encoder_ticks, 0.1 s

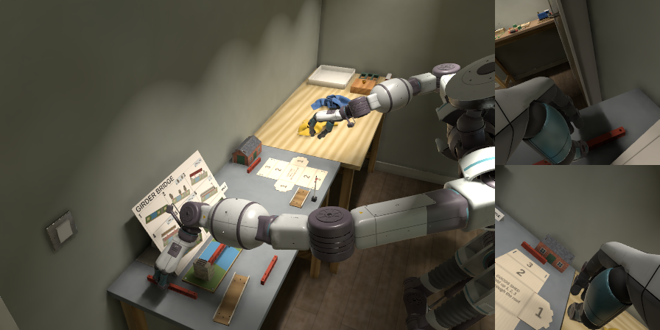R joints 101 95 -90 130 28 -51 66, 609 -499 1023, 30 -16 -94, 94 -12 32, 14, tips 21 41 153, 30 75 154, 5 75 154. L joints 108 30 -101 48 59 -72 114, 1008 412 920, 25 -10 -96, -17 -98 6, 22, tips 21 -37 153, 30 -79 155, 6 -79 155. Torso joints 475. Camera 504 1187 1939, 22 -81 -55, -97 -25 -2
3198,3130,1022,3522,2372,1473,2800,14,21,41,153,30,75,154,5,75,154,3280,2388,895,2590,2715,1234,3341,22,21,-37,153,30,-79,155,6,-79,155,475

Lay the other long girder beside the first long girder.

3198,3130,1022,3523,2372,1473,2800,14,21,41,153,30,75,154,5,75,154,3277,2385,895,2586,2716,1236,3337,22,21,-37,153,30,-79,155,6,-79,155,475
